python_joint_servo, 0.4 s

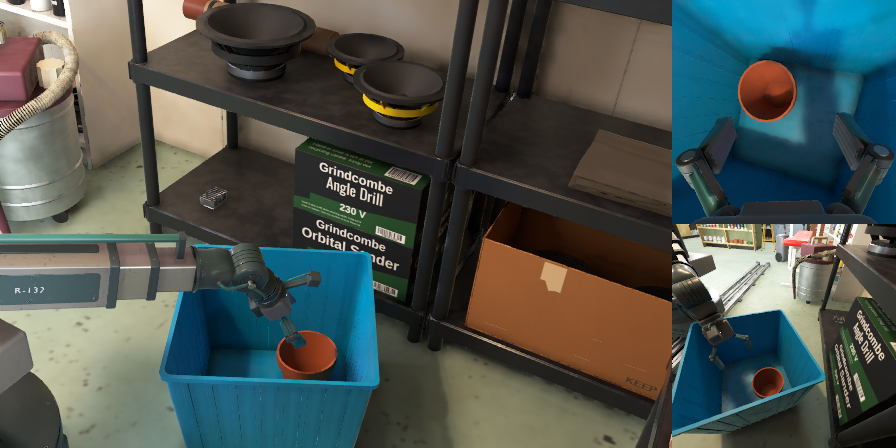R joints 41 79 48 50 10 -50 3, 571 -405 182, 46 -21 -86, -70 -68 -21, 96. Torso joints 103. Base. Camera -434 -997 1264, 73 37 -58, 49 -87 6
arm.servo_j([0.709, 1.382, 0.048, 0.050, 0.182, -0.873, 0.061])
arm.gripper.move(0.096)
torso.move(0.103)
base.move(0.000, 0.000, 0.000)

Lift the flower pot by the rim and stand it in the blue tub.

arm.servo_j([0.721, 1.545, 0.029, 0.030, 0.138, -1.128, 0.161])
